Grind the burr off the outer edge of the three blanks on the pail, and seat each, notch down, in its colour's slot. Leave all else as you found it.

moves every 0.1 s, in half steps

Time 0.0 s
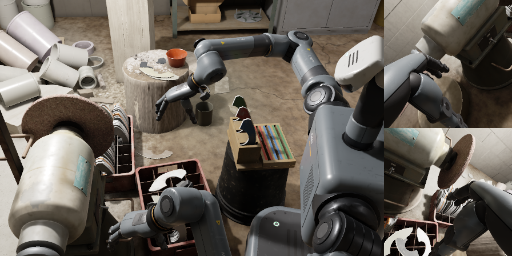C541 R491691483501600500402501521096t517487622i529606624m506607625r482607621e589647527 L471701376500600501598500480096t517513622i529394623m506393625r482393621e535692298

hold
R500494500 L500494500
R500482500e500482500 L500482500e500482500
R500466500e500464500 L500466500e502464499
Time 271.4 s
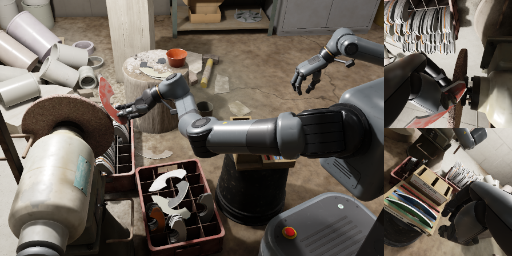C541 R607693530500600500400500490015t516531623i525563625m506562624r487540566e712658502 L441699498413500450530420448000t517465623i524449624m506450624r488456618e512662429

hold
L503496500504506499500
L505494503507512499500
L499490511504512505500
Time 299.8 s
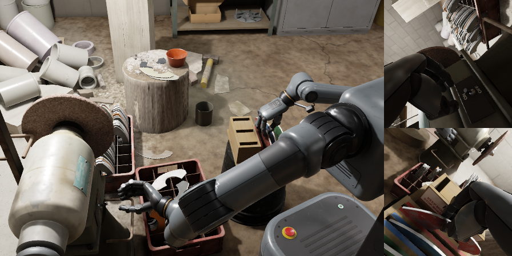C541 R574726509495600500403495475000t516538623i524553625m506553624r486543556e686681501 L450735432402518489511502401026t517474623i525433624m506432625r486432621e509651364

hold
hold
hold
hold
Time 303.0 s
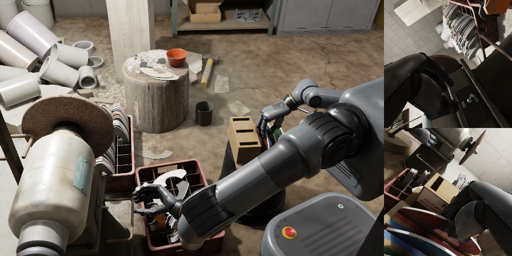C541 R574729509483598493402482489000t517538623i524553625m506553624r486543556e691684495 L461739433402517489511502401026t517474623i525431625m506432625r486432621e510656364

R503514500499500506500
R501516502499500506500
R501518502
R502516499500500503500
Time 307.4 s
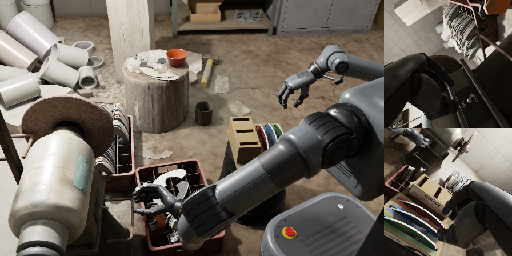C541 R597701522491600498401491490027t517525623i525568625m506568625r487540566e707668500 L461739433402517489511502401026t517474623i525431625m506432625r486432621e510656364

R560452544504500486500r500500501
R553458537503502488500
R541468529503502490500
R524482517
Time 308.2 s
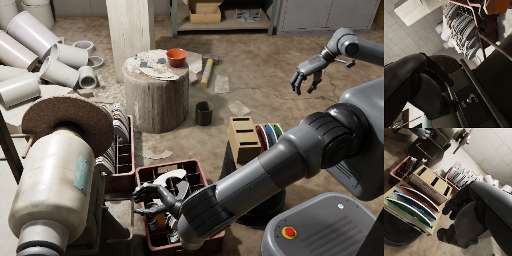C541 R608693530500600500400500491027t517525623i525568625m506568625r487540567e713658502 L461739433402517489511502401026t517474623i525431625m506432625r486432621e510656364

hold
hold
hold
hold
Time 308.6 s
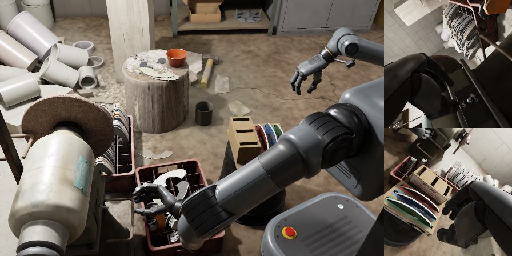C541 R608693530500600500400500491027t517525623i525568625m506568625r487540567e713658502 L461739433402517489511502401026t517474623i525431625m506432625r486432621e510656364

hold
hold
hold
hold
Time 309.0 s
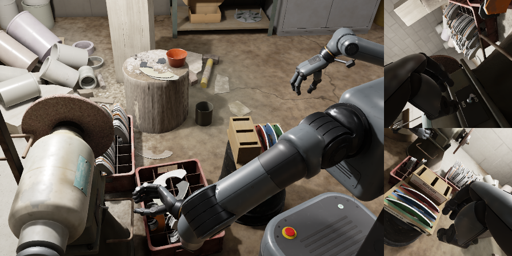C541 R608693530500600500400500491027t517525623i525568625m506568625r487540567e713658502 L461739433402517489511502401026t517474623i525431625m506432625r486432621e510656364

hold
hold
hold
hold
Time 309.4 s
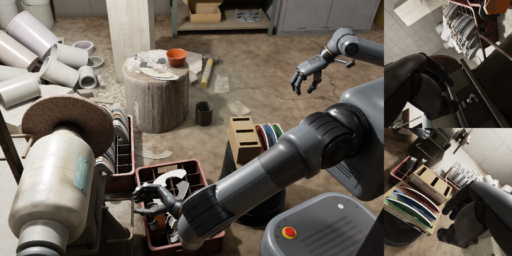C541 R608693530500600500400500491027t517525623i525568625m506568625r487540567e713658502 L461739433402517489511502401026t517474623i525431625m506432625r486432621e510656364

hold
hold
hold
hold
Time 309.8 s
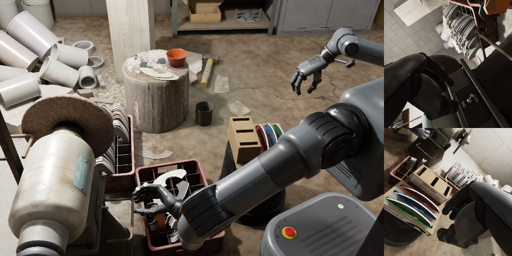C541 R608693530500600500400500491027t517525623i525568625m506568625r487540567e713658502 L461739433402517489511502401026t517474623i525431625m506432625r486432621e510656364

hold
hold
hold
hold
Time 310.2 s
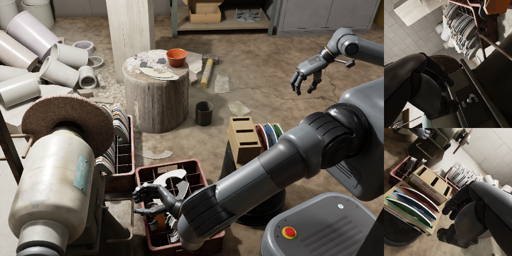C541 R608693530500600500400500491027t517525623i525568625m506568625r487540567e713658502 L461739433402517489511502401026t517474623i525431625m506432625r486432621e510656364

hold
hold
hold
hold
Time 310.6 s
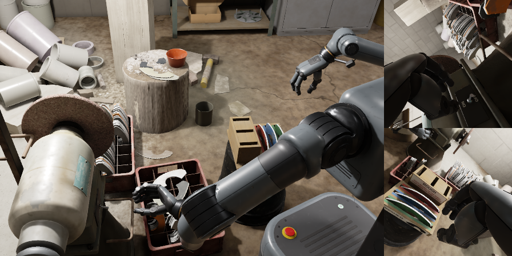C541 R608693530500600500400500491027t517525623i525568625m506568625r487540567e713658502 L461739433402517489511502401026t517474623i525431625m506432625r486432621e510656364

hold
hold
hold
hold
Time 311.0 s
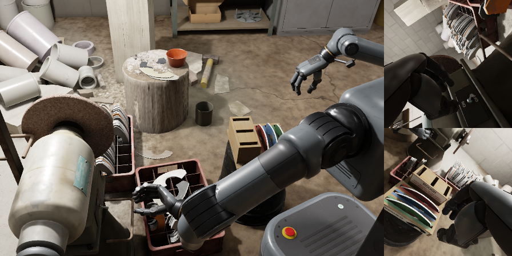C541 R608693530500600500400500491027t517525623i525568625m506568625r487540567e713658502 L461739433402517489511502401026t517474623i525431625m506432625r486432621e510656364

hold
hold
hold
hold
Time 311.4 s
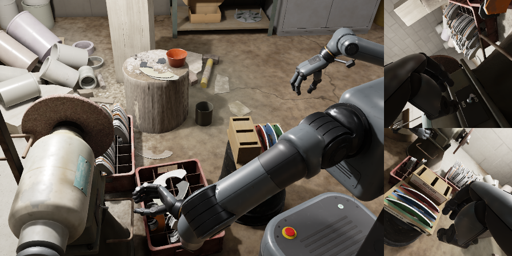C541 R608693530500600500400500491027t517525623i525568625m506568625r487540567e713658502 L461739433402517489511502401026t517474623i525431625m506432625r486432621e510656364

hold
hold
hold
hold
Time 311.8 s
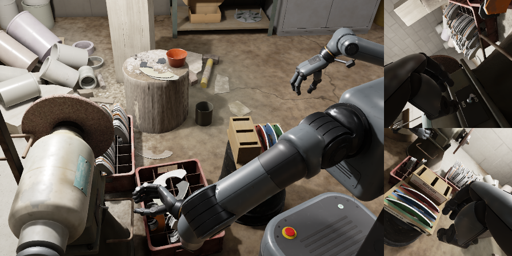C541 R608693530500600500400500491027t517525623i525568625m506568625r487540567e713658502 L461739433402517489511502401026t517474623i525431625m506432625r486432621e510656364

hold
hold
hold
hold
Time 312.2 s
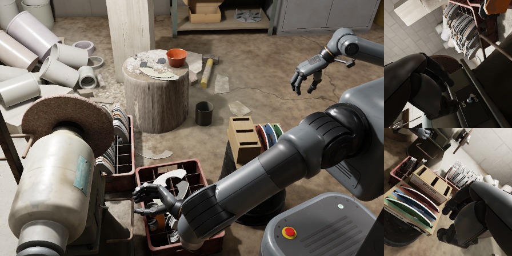C541 R608693530500600500400500491027t517525623i525568625m506568625r487540567e713658502 L461739433402517489511502401026t517474623i525431625m506432625r486432621e510656364

done
